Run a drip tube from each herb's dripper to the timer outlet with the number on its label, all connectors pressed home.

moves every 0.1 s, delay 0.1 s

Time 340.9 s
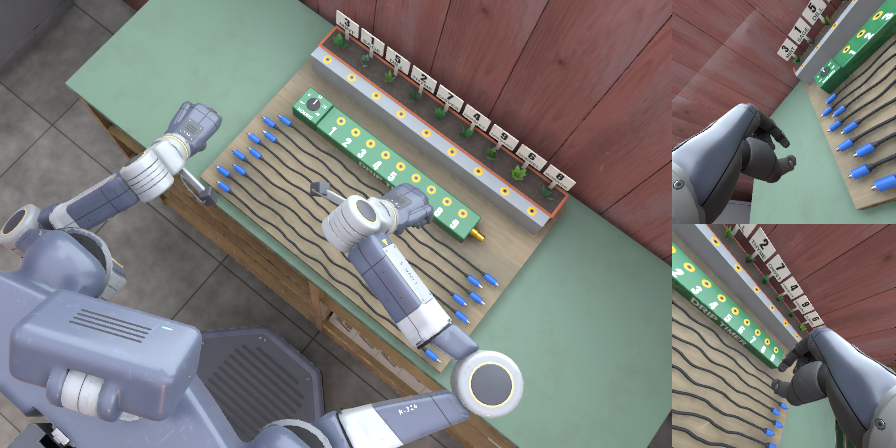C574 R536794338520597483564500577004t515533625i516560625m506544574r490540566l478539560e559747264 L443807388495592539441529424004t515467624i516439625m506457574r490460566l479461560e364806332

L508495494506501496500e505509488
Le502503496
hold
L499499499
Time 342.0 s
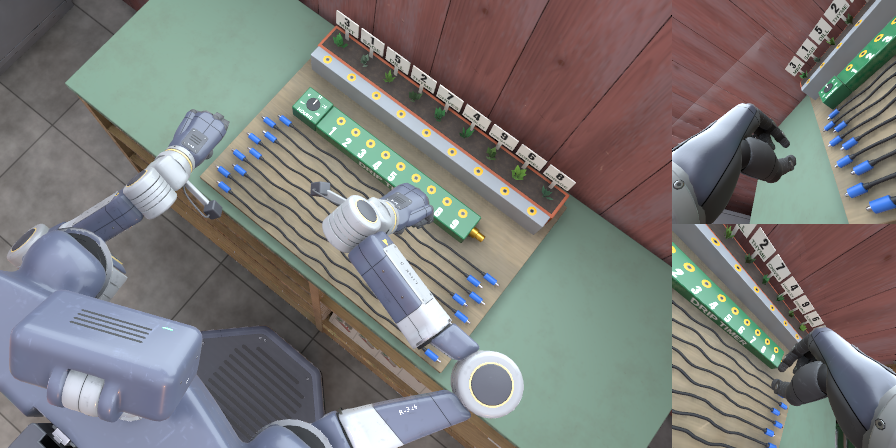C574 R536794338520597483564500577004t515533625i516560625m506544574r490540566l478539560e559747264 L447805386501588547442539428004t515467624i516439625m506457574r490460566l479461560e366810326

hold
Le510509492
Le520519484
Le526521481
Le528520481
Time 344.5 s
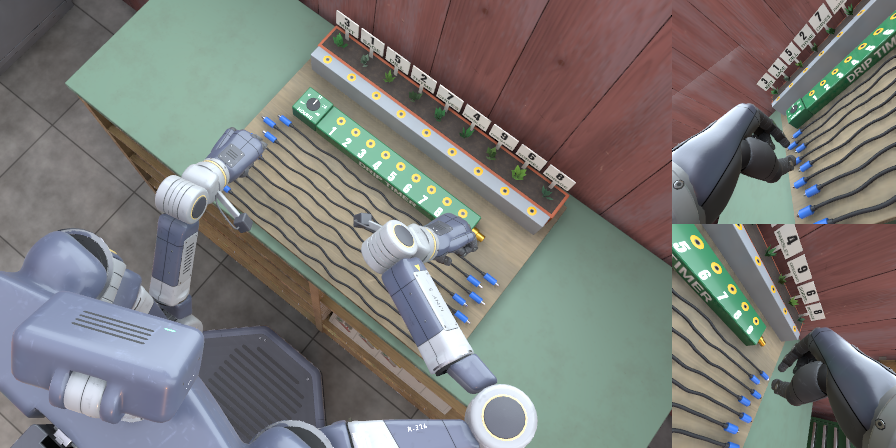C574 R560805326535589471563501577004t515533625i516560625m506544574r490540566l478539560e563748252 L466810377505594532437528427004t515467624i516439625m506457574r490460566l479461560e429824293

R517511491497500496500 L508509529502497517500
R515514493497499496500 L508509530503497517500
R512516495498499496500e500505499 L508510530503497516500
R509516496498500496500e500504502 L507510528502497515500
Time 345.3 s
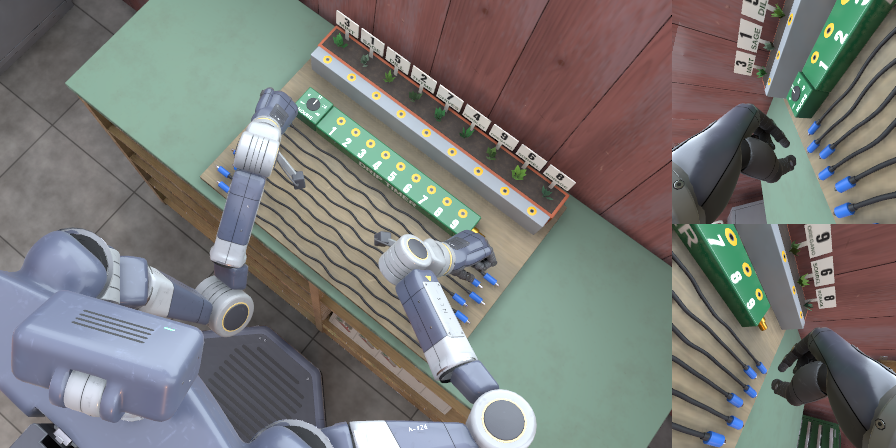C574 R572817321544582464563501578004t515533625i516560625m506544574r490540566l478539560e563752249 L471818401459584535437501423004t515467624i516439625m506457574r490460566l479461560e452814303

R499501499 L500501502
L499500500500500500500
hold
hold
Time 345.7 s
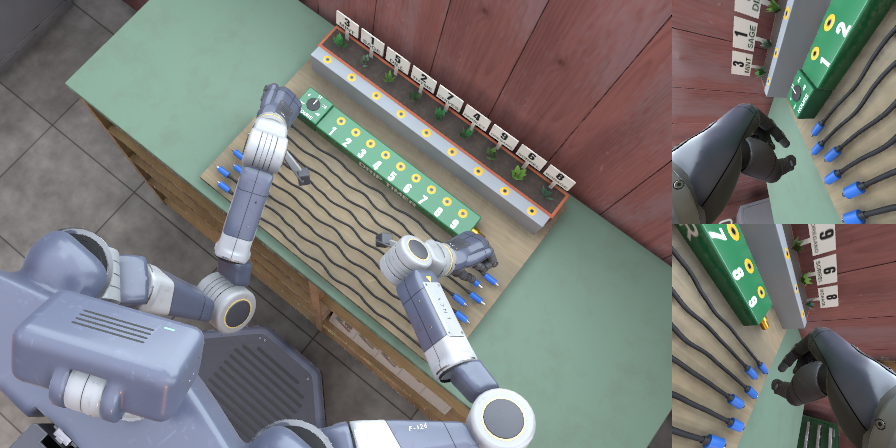C574 R573818321545582464563500578004t515533625i516560625m506544574r490540566l478539560e563753249 L471818403455582536437500422004t515467624i516439625m506457574r490460566l479461560e453813304

hold
hold
R497499500 L498500500
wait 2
R499499500
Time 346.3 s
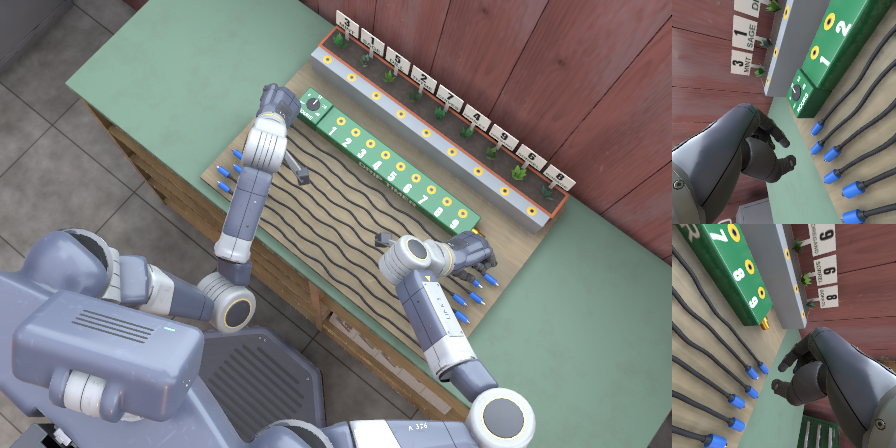C574 R572818321545582464563500578004t515533625i516560625m506544574r490540566l478539560e563753249 L471818403456582536437500422004t515467624i516439625m506457574r490460566l479461560e453814304

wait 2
L499499500
L500497501501500499500
L502493503501499498500e500499505
L503489504502499497500e499500510
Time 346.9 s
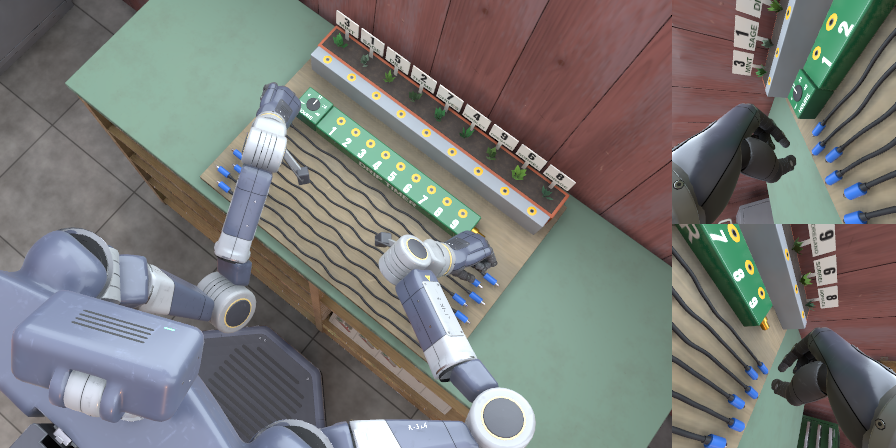C574 R572818321545582464563500578004t515533625i516560625m506544574r490540566l478539560e563753250 L472817404456582537437501422004t515467624i516439625m506457574r490460566l479461560e453813304

L503487505502500496500e498501512
L504485506503500496500e497501514
L505482507504500496500e496501517
L505481507504500496500e494501519
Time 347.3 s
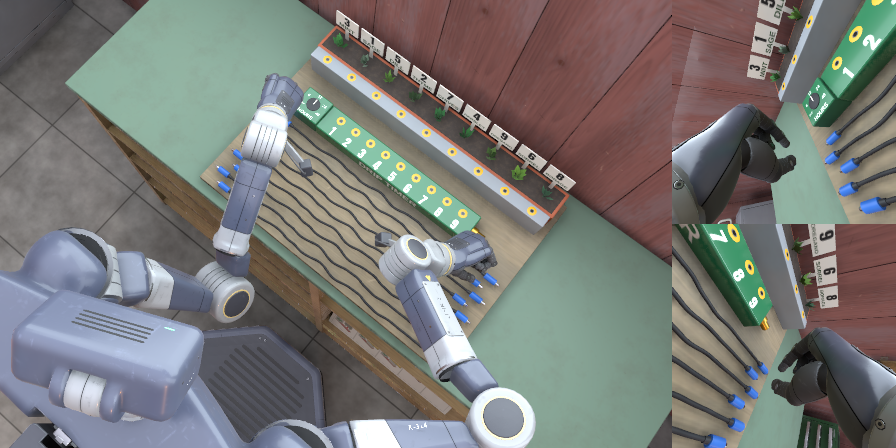C574 R572818321545582464563500578004t515533625i516560625m506544574r490540566l478539560e563753250 L474811407461583540438508422004t515467624i516439625m506457574r490460566l479461560e452814309

L505481507503500495500e492501521
L505482506503500495500e490502522
L505484505503501496500e488502523
L504486503503501497500e486502523
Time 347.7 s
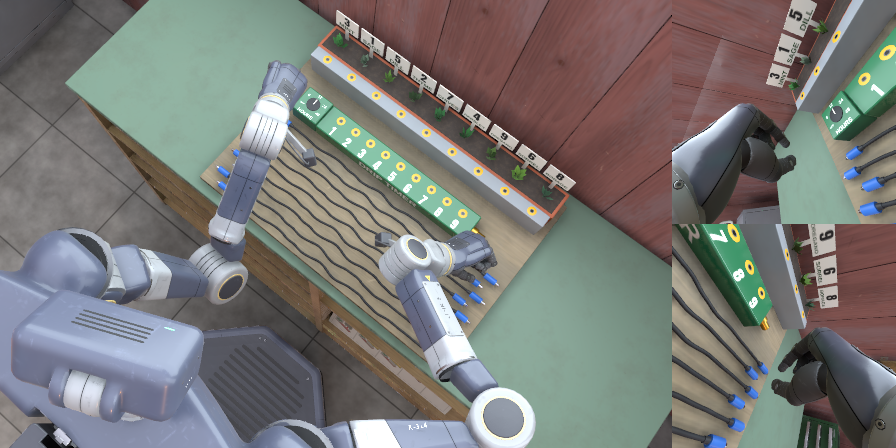C574 R572818321545582464563500578004t515533625i516560625m506544574r490540566l478539560e563753250 L477803410466583544438516423004t515467624i516439625m506457574r490460566l479461560e448814318

L504489502503501498500e484502523
L503493500e482501523
L502497499501501500500e481501522
L500501498500501501500e480501520
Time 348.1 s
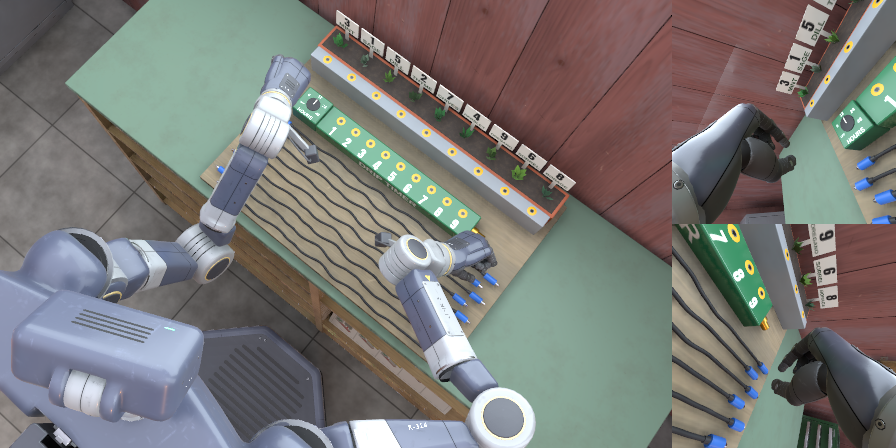C574 R572818321545582464563500578004t515533625i516560625m506544574r490540566l478539560e563753249 L479799411468582547438520424004t515467624i516439625m506457574r490460566l479461560e441815328

L499506497499501502500e479500518
L497510495498501502500e478500517
L495514494497501503500e478500515
L494516494497500504500e479500513
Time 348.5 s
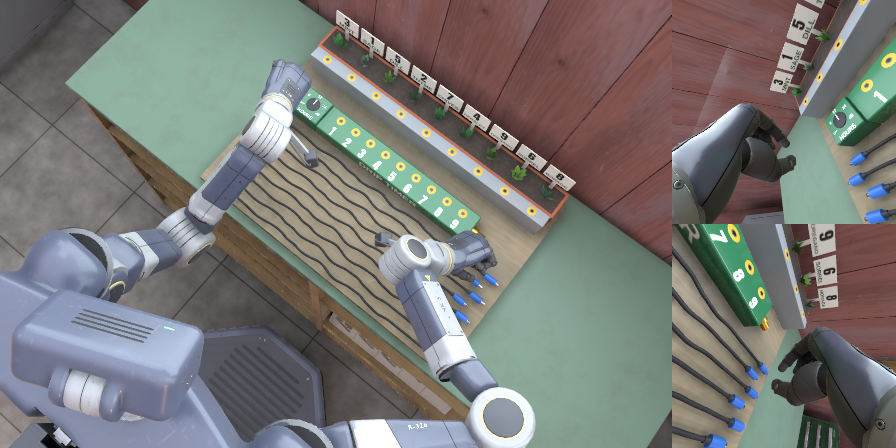C574 R572818321545582464563500578004t515533625i516560625m506544574r490540566l478539560e563753250 L479803409466582546436516425004t515467624i516439625m506457574r490460566l479461560e431816336

L493517493496500504500e481499511
L492518493496499504500e482499509
L491518493496499504500e483499507
L491517493496499504500e485499506
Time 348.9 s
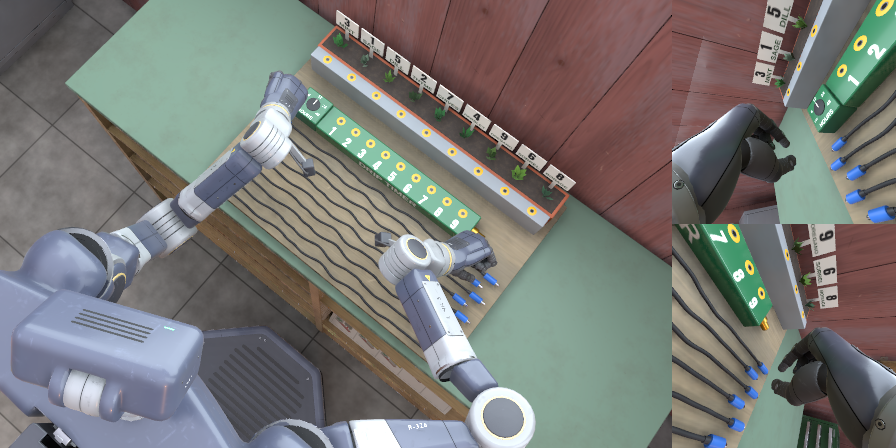C574 R572818321545582464563500578004t515533625i516560625m506544574r490540566l478539560e563753250 L475811407461582541436508423004t515467624i516439625m506457574r490460566l479461560e422816341

L492515494497499503500e487500505
L493512495497499502500e490500504
L494509495497500502500e493499503
L495505497e495499502
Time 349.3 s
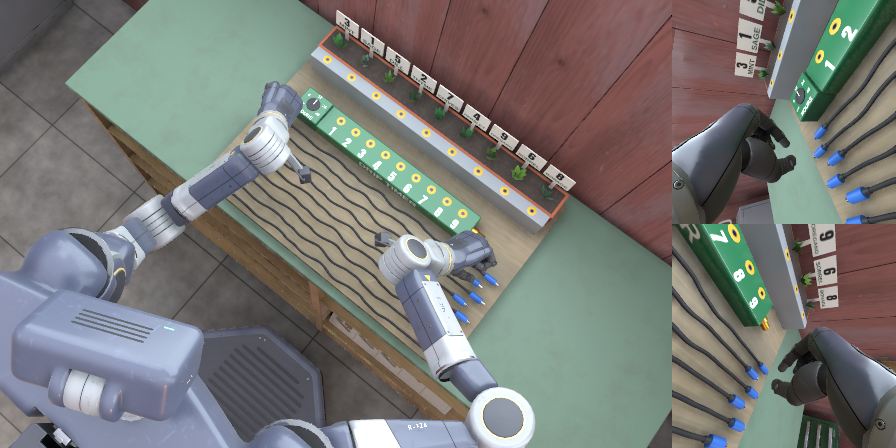C574 R572818321545582464563500578004t515533625i516560625m506544574r490540566l478539560e563753250 L472817404456582537437501422004t515467624i516439625m506457574r490460566l479461560e416816342

L497502498
L499500499500500500500
hold
hold
hold
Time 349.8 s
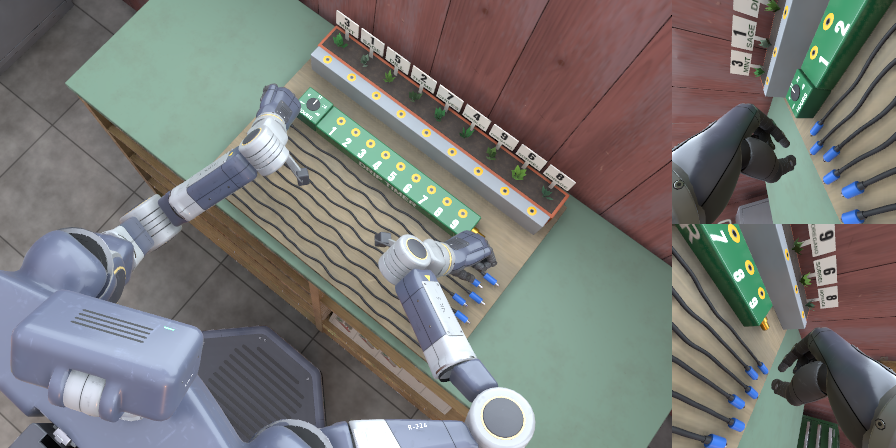C574 R572818321545582464563500578004t515533625i516560625m506544574r490540566l478539560e563753250 L471818404456582536437500422004t515467624i516439625m506457574r490460566l479461560e415816343

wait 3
L500499499
hold
L499499499
hold
hold
Le494493511
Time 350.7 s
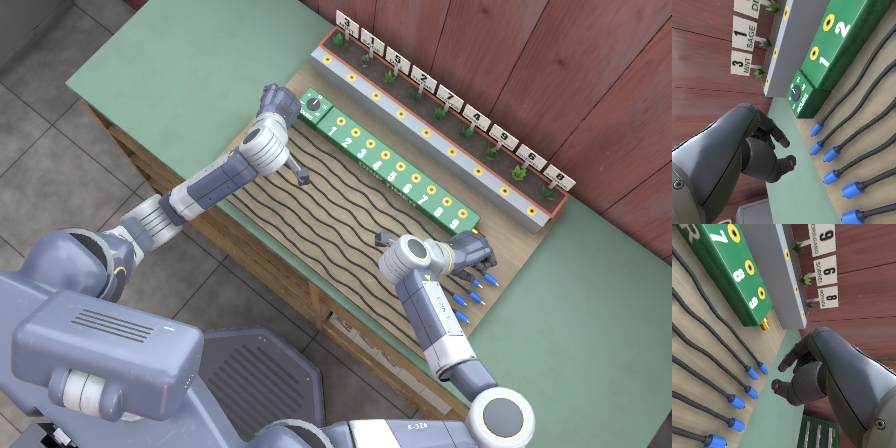C574 R572818321545582464563500578004t515533625i516560625m506544574r490540566l478539560e563753250 L471818403456582536437500423004t515467624i516439625m506457574r490460566l479461560e415816343

Le487487521
L499499500e484482524
Le484479525
Le485477525
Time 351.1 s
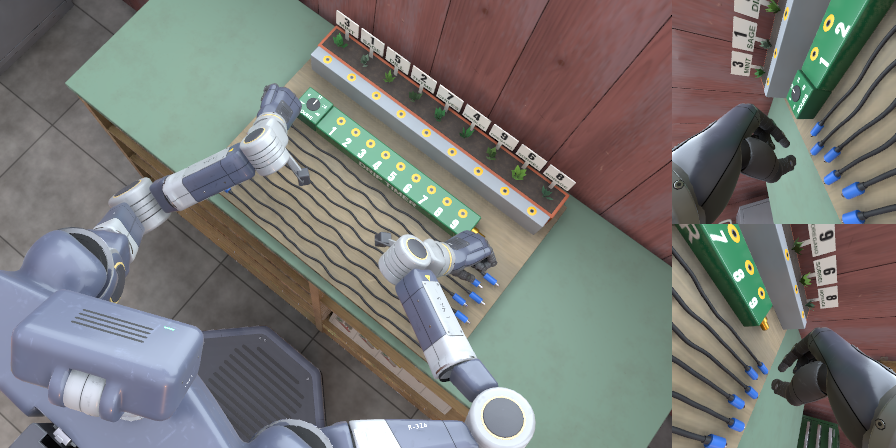C574 R572818321545582464563500578004t515533625i516560625m506544574r490540566l478539560e563753249 L471818404456582536437500423004t515467624i516439625m506457574r490460566l479461560e410811350

L499500499e486475525
Le487472525
Le489469524
Le490466523
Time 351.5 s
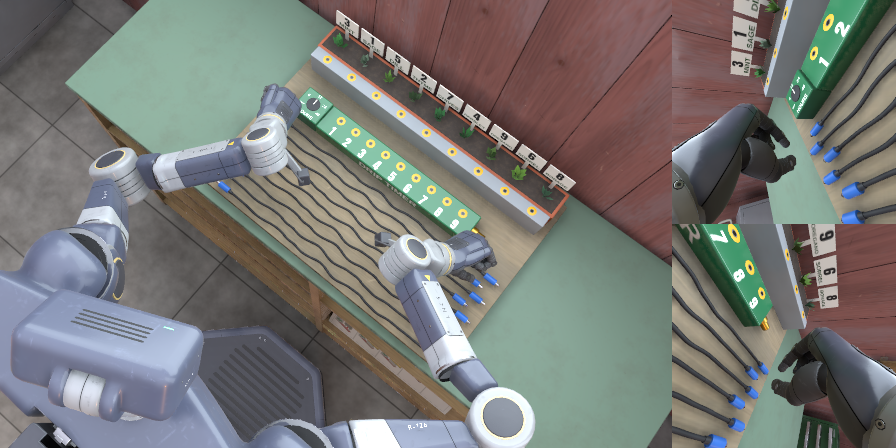C574 R572818321545582464563500578004t515533625i516560625m506544574r490540566l478539560e563753250 L471818404455582536437500422004t515467624i516439625m506457574r490460566l479461560e403800361

Le492464522
Le495462520
Le497461518
L499500499e499461515
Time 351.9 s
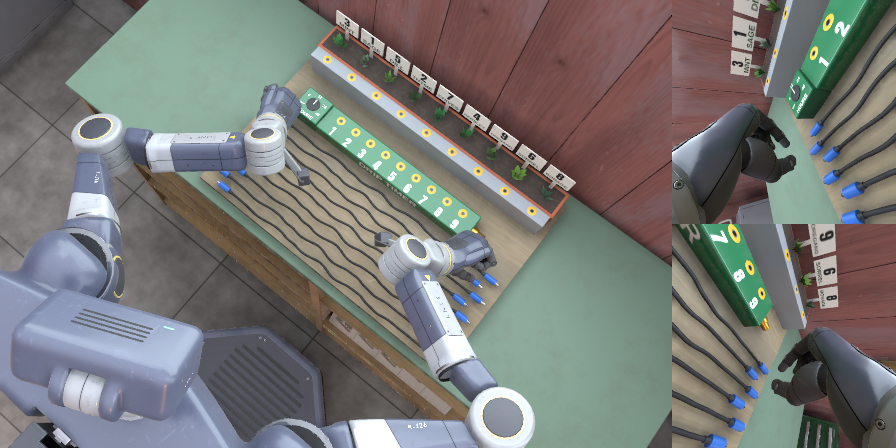C574 R572818321545582464563500578004t515533625i516560625m506544574r490540566l478539560e563753250 L471818404455582537437500422004t515467624i516439625m506457574r490460566l479461560e399784370

L499500499e501476508
Le502493502
hold
hold
R499504500497500497500 L499503500502500503500
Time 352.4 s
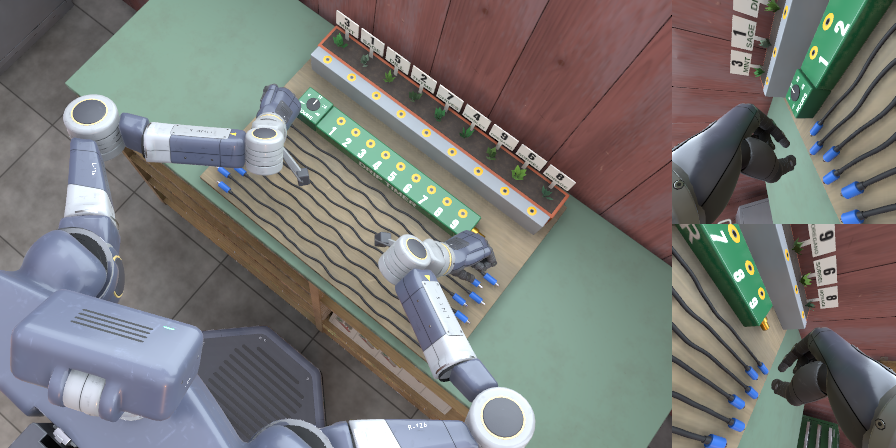C574 R572818321545582464563500578004t515533625i516560625m506544574r490540566l478539560e563753250 L471818404456582536437500422004t515467624i516439625m506457574r490460566l479461560e399774374

R499509500495500493500 L498508501505500507500
R499515501492500489500 L497515502509500510500
R500519501490500487500 L497519503511500512500
R499521501490500487500 L497520503510500513500
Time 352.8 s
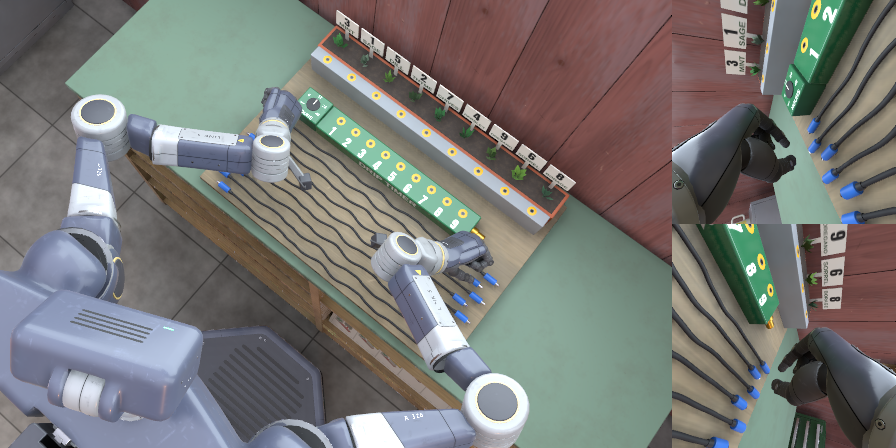C574 R572822321552574458563500578004t515533625i516560625m506544574r490540566l478539560e562755256 L470822404448575542437500422004t515467624i516439625m506457574r490460566l479461560e403774374

R499520500491500489500e488512528 L498520502508500511500e521504499
R499518499494500493500 L498518501506499507500e515503499
R500515499 L499515499e508506498
R499511498 L499511498
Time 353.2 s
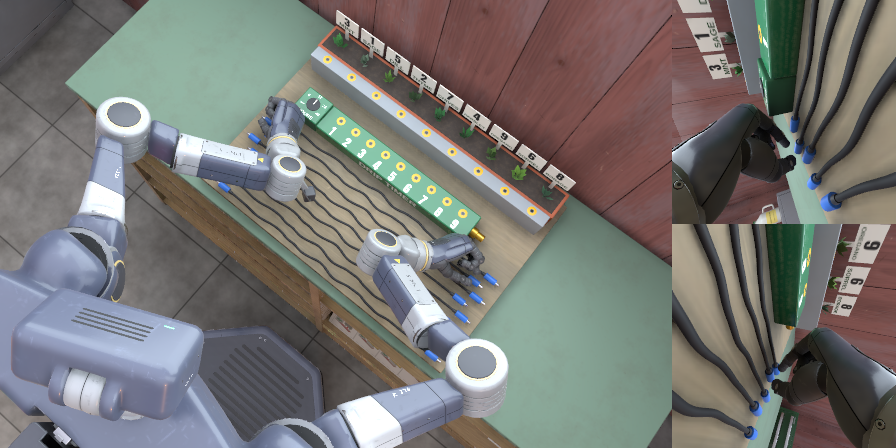C574 R573830322563559449563500578004t515533625i516560625m506544574r490540566l478539560e557760267 L469830406437559550438500422004t515467624i516439625m506457574r490460566l479461560e410776374

R499506499 L499507499
R499503499
hold
hold
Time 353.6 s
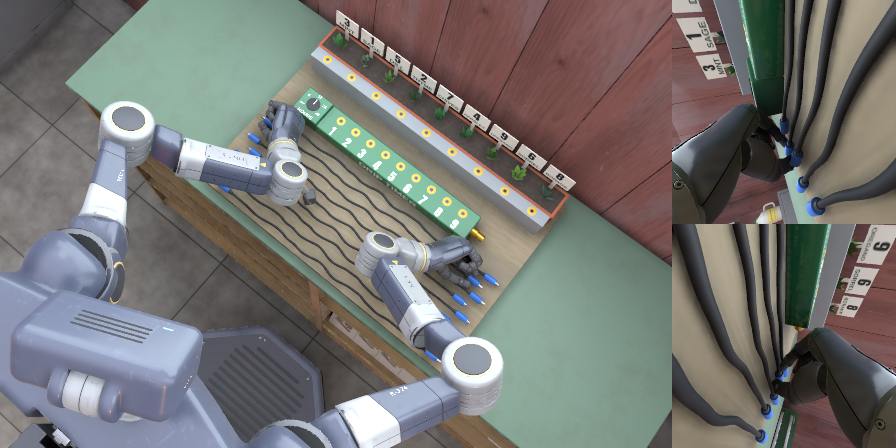C574 R573833321563558449563500578004t515533625i515560626m506544574r490540566l478539560e557762268 L469833406437559551438501422005t514467624i515439625m506457574r490460566l479461560e411778373

Rt500505500i500496500 Lt501496500i500503500
Ri501495500 Li501504500
Rt501506500i501494500 Lt501496500
Rt501505499i501495499 Lt501499500i500502500
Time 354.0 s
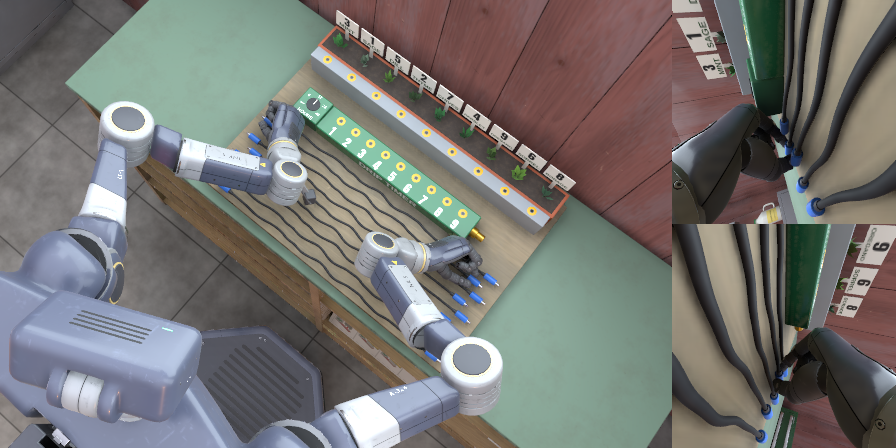C574 R573833321563558449563499578002t514534625i515560626m506544574r490540566l478539560e557762268 L469833406437559551438501422002t514465624i516440626m506457574r490460566l479461560e411778373

Rt501511497i502489497m500500498r500501498l501500498 Lt501494498i501506498m500500498r500500499l500500499
Rt502515495i503485495m500500497r500500497 Lt502490497i502510497m500500497r500500497l501500497
Rt502515495m500500497r500500497l501500497 Lt502489496i502511496m500500497
Rm500500497r500500497 Lt502489496i502511496m500500497r500500497
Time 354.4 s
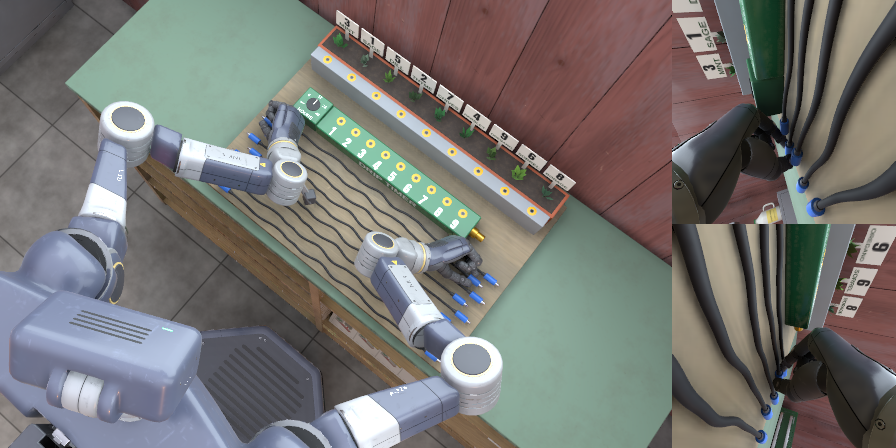C574 R573833322563558449563499578000t514536625i516559626m506544573r490540564l479539558e557762268 L469833406437559551438501422001t514465624i516441625m506456573r490460565l479461559e411778373

Rm500500497r500500497l501500497 Lt502489497m500500497r500500497l501500498
Rm500500497r500500497 Lm500500497l500500498
Lm500500497r500500497l500500498
Rm500500497r500500497l500500498 Lm500500497r500500497l500500498
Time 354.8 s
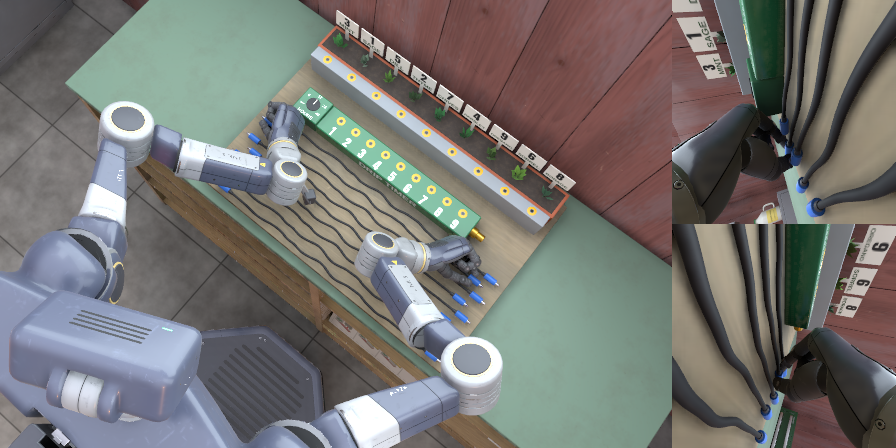C574 R573833321564558449563499578000t514536625i516559627m506544569r490540561l479539555e557762268 L469833406437559551438501422000t514464624i516442625m506456569r490460561l479461556e411778373

R499500499 L499501499
R498497500 L499498500m500500497r500499498l500499498
R495493502m500500497r500501498l500501498 L497496501
R492491505t501512496i501486495 L494497503
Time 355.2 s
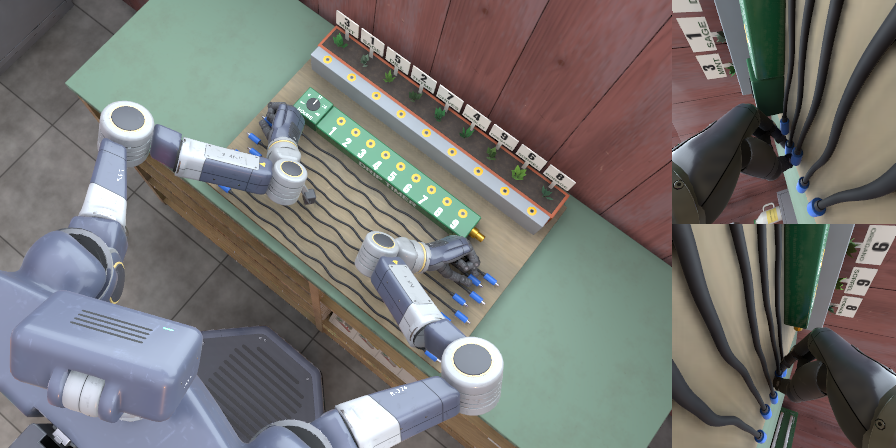C574 R573833322563558449563500578000t514537625i517559627m506544566r490540558l479539553e557762268 L469833406437559550438500422000t514464624i516442625m506456566r490460559l479460553e411778373

R491492506t501508498i500490497m500501498l500501499 L492498504t501492498i501507498m500499498r500499499l500499498
R492494505t501507498i501491497m500501500r499502500 L493500504t501495499i500504499m500499499r499498499l500499499
R495496502t501508498m500500502r499501501l500501501 L495501502m500500501r499498500l500500501
Rr499501502l500500502 L498501500r500499501
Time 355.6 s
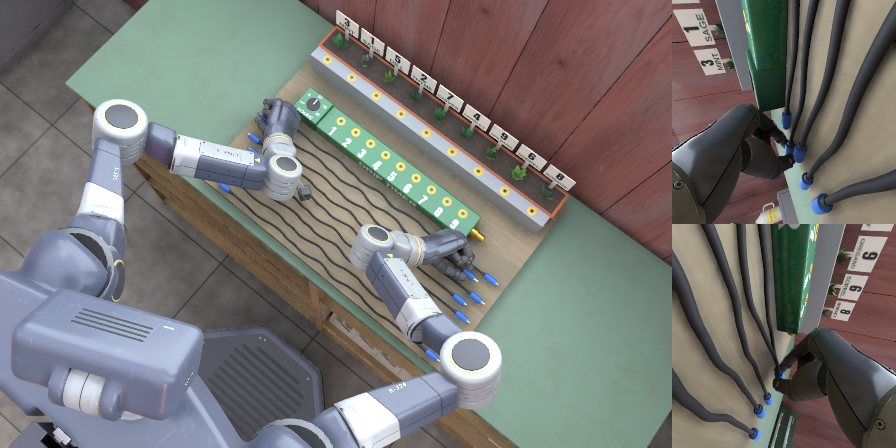C574 R569830324563559449563500578001t514536625i516559626m506545564r490541557l479540552e556761270 L466832408437559550438500422001t514464624i516441625m507455564r490459557l478459551e408777374

Ri501492498r500500502 Lt500498499i500503499m500500501r500500501l500500501
Lt499500500i501500500m500499499r501501499l500500499
Lt500502500i500499500r500501499
Li500498500m500500499
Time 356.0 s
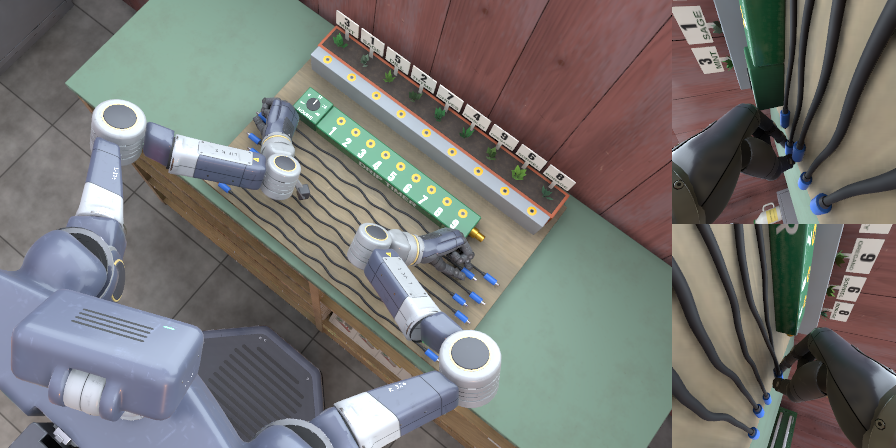C574 R569829324563559449563500578001t514536625i516559627m506544566r490542559l478541553e556761270 L466833409437559550438500422002t514465624i516440626m507455565r490458558l478459553e407778374

hold
hold
L502500498i499500500m500501503r500500502l500500502
L505500495m500501505r500500504
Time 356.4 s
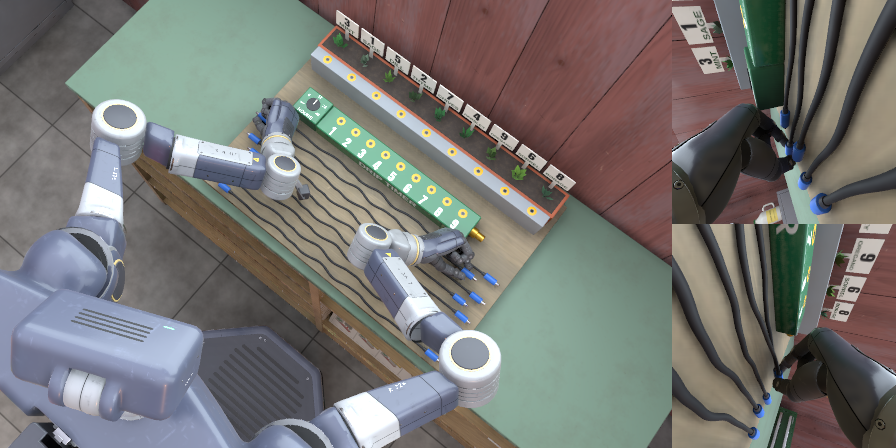C574 R569829324563559449563500578001t514536625i516559627m506544566r490542559l478541554e556761270 L466833409437559550438500422005t514467625i516439626m507455564r490459557l478459552e407778374

L506500493i500501500m500500505r500501503l501501505
L506500494i500501500m500500504r500502504
L504500495m499499503r500502503l500500503
L502502497m500500502r500500502l500500502
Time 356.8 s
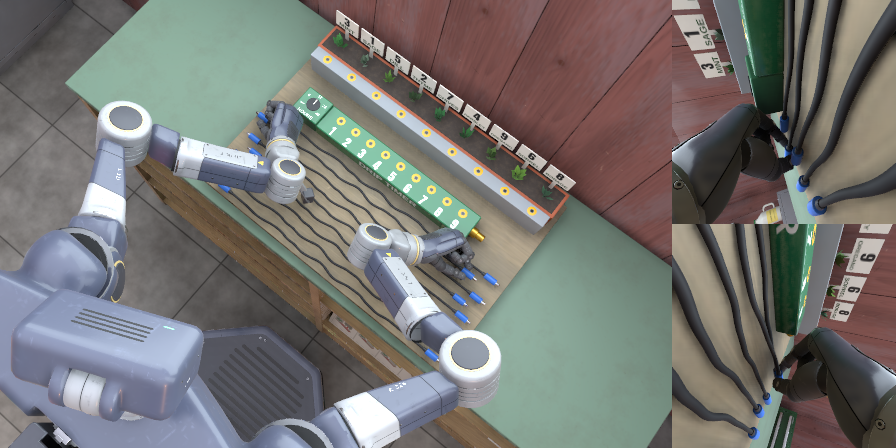C574 R569829324563559449563500578001t514536625i516559627m506544566r490542559l478541554e556761270 L468833407437559550438500422004t514467624i515439626m507456569r490460561l478460556e410778373

Lt501501500m500500502r500500502
R500499500 Lr500499501
Lt501495500i501506500m500501503r500499503l501501502
hold
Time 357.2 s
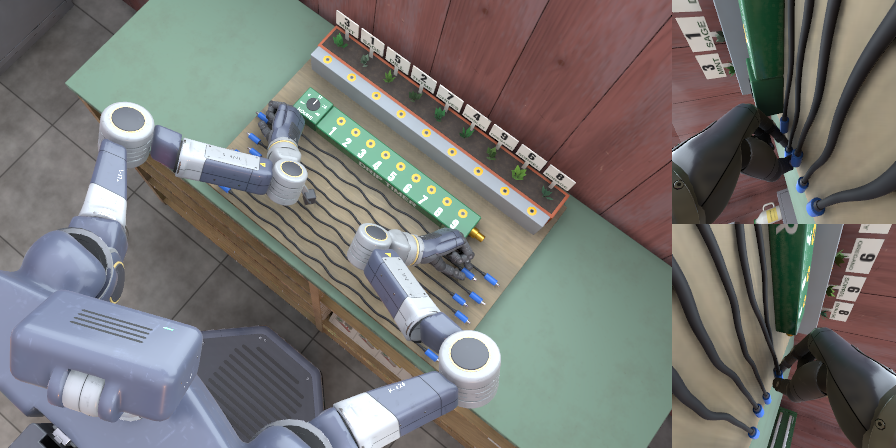C574 R569829324563559449563500578001t514536625i516559627m506544566r490542559l478541554e556761270 L469833406437559550438500422005t514467624i515439626m507456572r490461564l478460558e411779373

Lt501495500i501507500
Lt501496499i501506498
Lt502492497i502510496m500500498r500500498l500500498
Lt502488495i502513494m500500497r500500497
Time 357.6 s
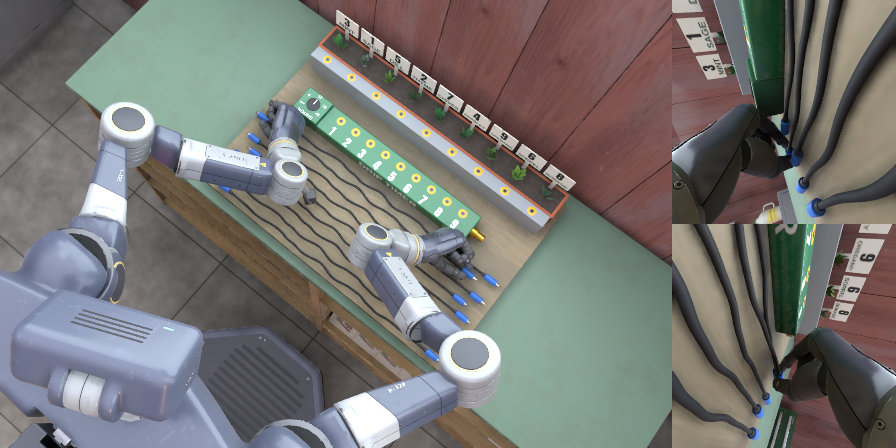C574 R569829324563559449563500578001t514536625i516559627m506544566r490542559l478541554e556761270 L469833406437559550438501422001t514465625i515441627m507457574r490460566l479461560e411779373

Lt502488496m500500497l501500497
Li503514495m500500497r500500497l501499497
Lm500500497r500500497
Lm500500497r500500497l500500498
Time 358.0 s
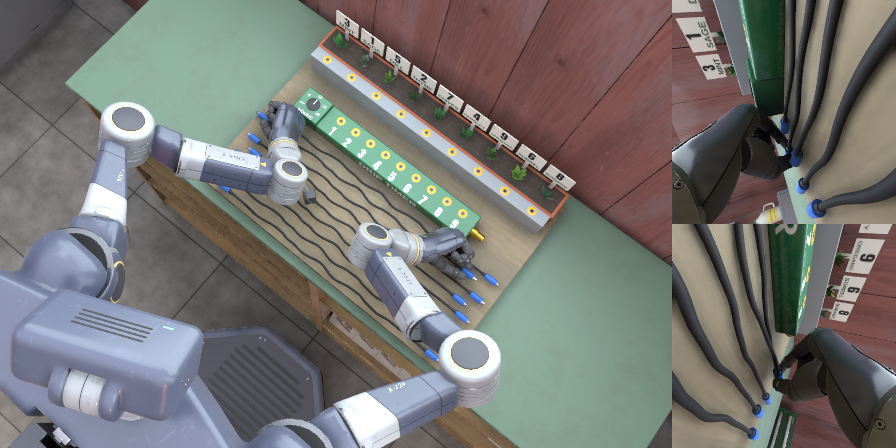C574 R569829324563559449563500578001t514536625i516559627m506544566r490542559l478541554e556761270 L469833407437559550438501422000t514464624i516441626m507457571r490460563l479461557e411779373

Lm500500497r500500497l500500498
hold
Lm500500497r500499497l500499498
R500500499
Lm500500497l500499498
R500500499 Lm500499498r499499498
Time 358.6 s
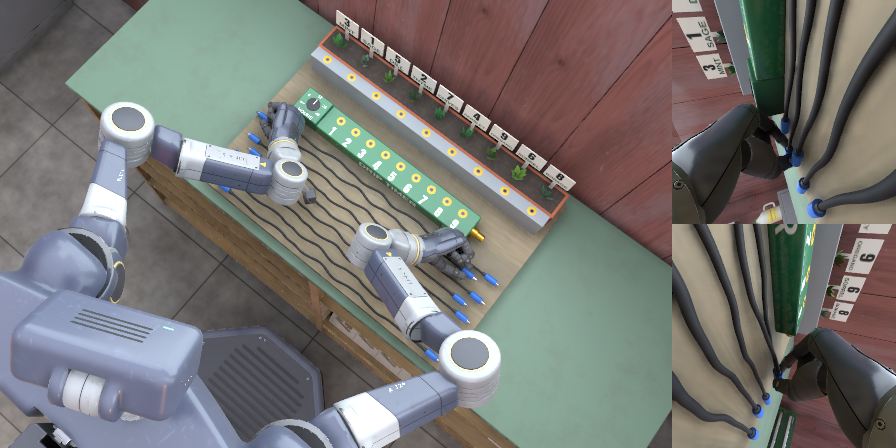C574 R569829324563559449563500578001t514536625i516559627m506544566r490542559l478541554e556761270 L469833407437559551438501422000t515464624i516441626m507456565r491459558l479460553e411779373

Rt500509497m500500501
hold
hold
R499498500501500501500t501510497i502489496 Lt502485495i502519493m500499499r500499499l500499499
R497494500502500502500m500500499r500501499l500500499 L499500498t503484495i503520493
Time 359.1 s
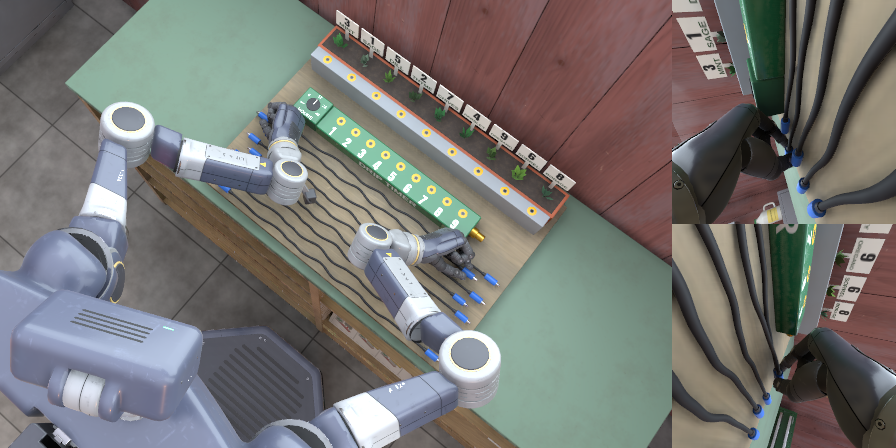C574 R569829324563559449563500578001t513536625i516559627m506544567r490542559l478541554e556761270 L469833407437559551438501422000t515464624i516441626m507456564r490458556l478459551e411779373

R495489502504500504500t501511497m500500498r500501498l500501499 L500495498499501500500t503483494
R492484503506500507500e504488494 L501489498498501498500r500499500
R489479504508500510500e506488489 L503481498496500494500t502487496i502513495
R487474506510500512500e507491485 L505474497493499491500t501491498i500509497
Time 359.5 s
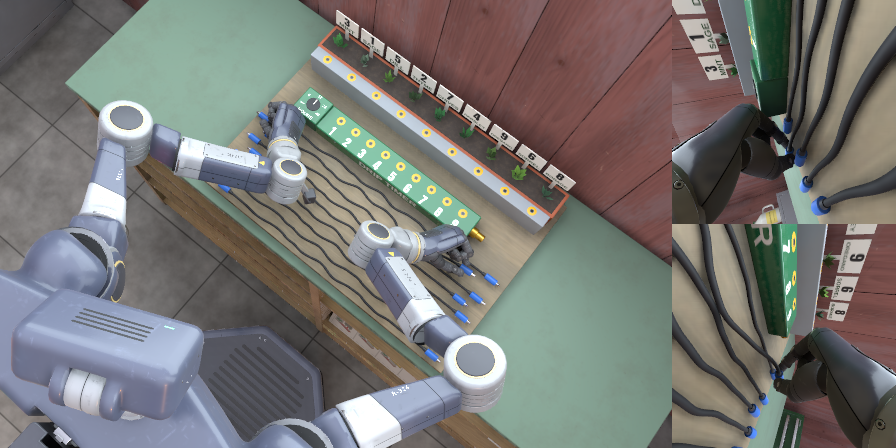C574 R567826326559565453563500578000t513536625i517558626m506544565r490543558l478541553e557758268 L469831406438561550437500422001t515464624i517443626m507455563r490457556l478458551e410778373

R487474508511500513500e506491486 L506470497491499489500
R488476511511500514500 L508468497490499487500t502491497l500500501
R490479514511500514500 L510469498489499485500m500501501r500500501e489491502
R491481517511501514500t504512497i501490497m500501499r500500499l501500499 L512470499489500485500
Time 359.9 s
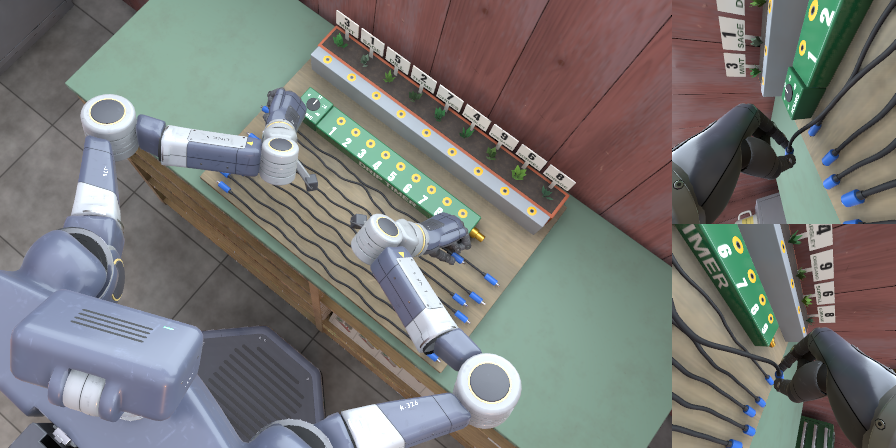C574 R561815330544582465563500578000t512536625i517558626m506544565r490543557l478541552e560754261 L473819405449576540438500421002t515465625i516442626m507455563r490457556l478458551e405774375

R492483520511501513500 L515473502489500485500
R493485522511500513500 L518477505489499485500
R493486523511500514500 L521480507489499485500
R494486523511500514500e500505499 L523481508489499485500
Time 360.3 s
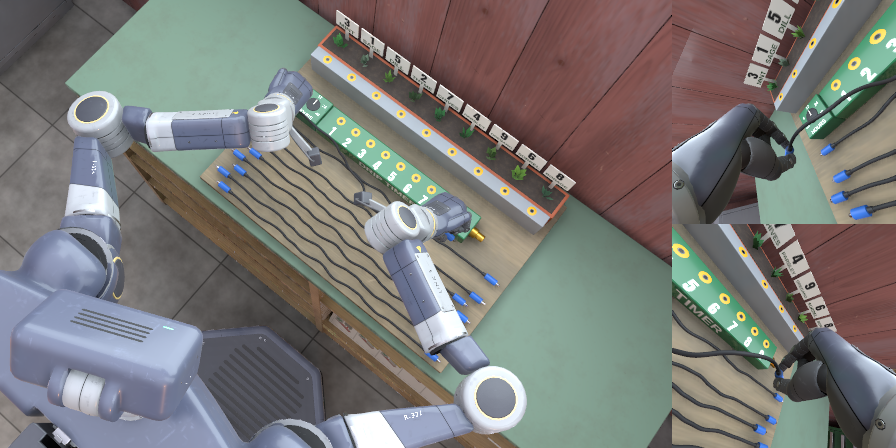C574 R557808340526594479563500577001t513536625i516559626m506545564r490542557l479541552e561755258 L480808405468591525439501421001t515465624i516442626m507456564r490457557l478458552e402772375

R493486523511500513500e499505502 L524482508489499485500
R493486523511500513500e499507502 L524483508489500485500
R492489523511500513500e498510504 L524484508489500485500
R491492523512500513500e498512503 L525485509489499485500
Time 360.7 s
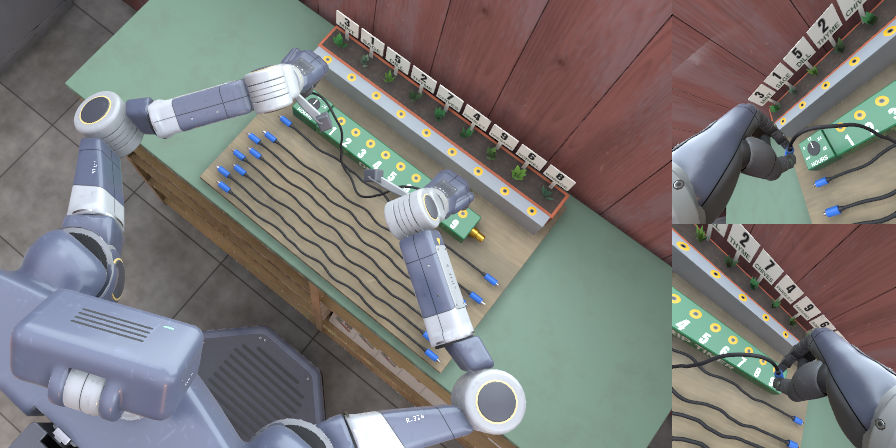C574 R553802351505600495563501577001t514536625i516559626m506545564r490542557l479541551e561758258 L492801409490599508440501420001t515465624i516442626m507456564r490457557l478458552e406773375

R489496522512500513500 L525488508489499485500
R488500522511500513500 L526492506489499485500
R487503523511500514500 L527497506489499485500t500490497i502510496
R487504523511500514500 L528501505490499484500t500491498i502510497e513507497
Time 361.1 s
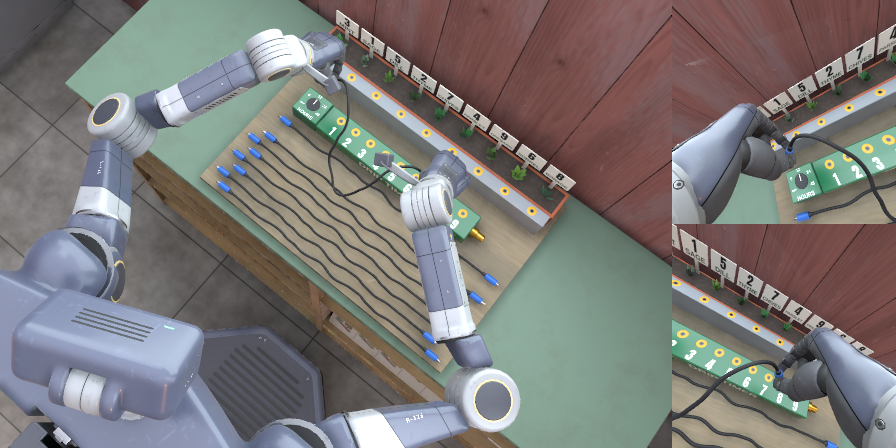C574 R548801363485598512563500577001t514536625i516559626m506545564r490542557l479541551e560764260 L505796412513599491441500419001t515465624i516442626m507456564r490457557l478458552e412774375

R487507521511500513500 L528504505490499484500t501490497
R489511518512500513500 L526507505489499485500t502488496i502512496r500500499
R492516515511500512500 L523513504490500487500t502486495i502513495m500499499
R495521511508500509500e493521498 L519517503492499489500t502485495i502515494l501500499
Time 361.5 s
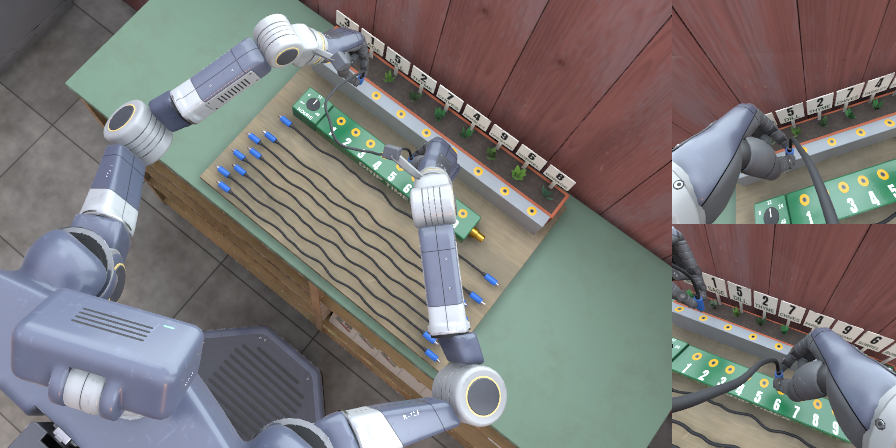C574 R542804373465589528563500578001t514536625i516559626m506545564r490542557l479541551e557774261 L518797414535590475442500419001t514465624i516443626m507456564r490457557l478458552e418778373

R496522506506500506500 L513519502495499491500t502486496i502513495
R497520502504500504500 L506518501497500494500t502491498i501509497
R499515500 L502515500498500497500
R500509499 L500509499l500500501
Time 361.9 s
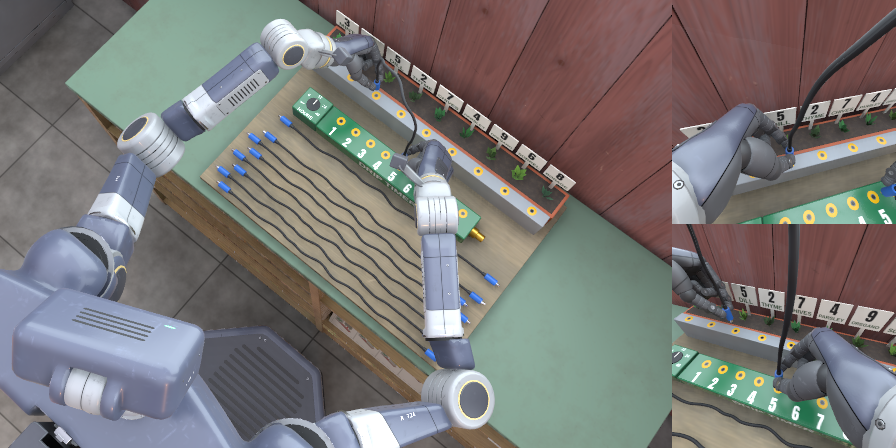C574 R540813377455582536563500578001t514536625i516559626m506545564r490542557l479541551e554783260 L525805415546582467442500418002t514465625i517443626m507455563r490457556l478458551e421784370

R499504499 L499504499m500501501
L499501499
hold
hold
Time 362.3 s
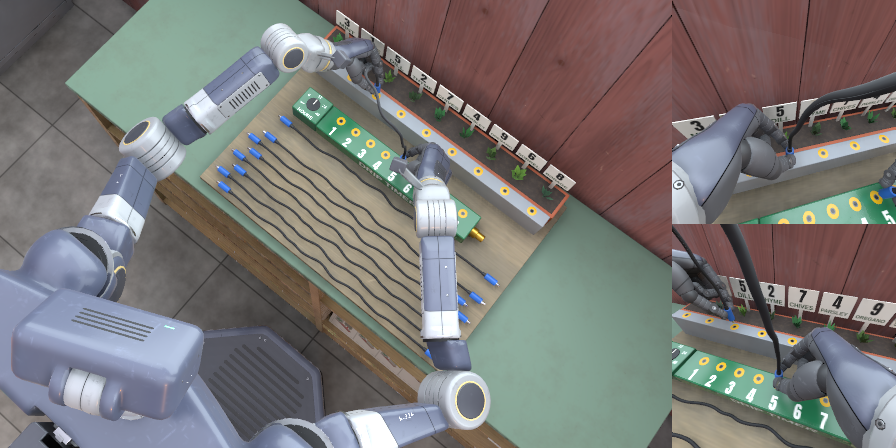C574 R540816377455582536563500578001t514536625i516559626m506545564r490542557l479541551e553784260 L525808415547581466442499418002t515466625i516443626m507455563r490457556l478458551e421786369

hold
hold
hold
R500499498
